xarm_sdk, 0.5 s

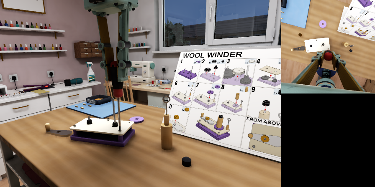R 609 14 220, 0 0 -100, -5 -100 0, 31. Base. Camera 208 -296 270, 84 49 -22, 50 -87 -4
arm.set_servo_cartesian([609.3, 14.1, 219.6, 179.9, -0.1, -3.0])
arm.set_gripper_position(148)
base.move(0.0, 0.0, 0.0)

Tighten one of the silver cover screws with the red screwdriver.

arm.set_servo_cartesian([608.5, 11.1, 217.5, 179.9, -0.2, -50.5])
arm.set_gripper_position(0)
base.move(-0.1, 0.1, 0.0)
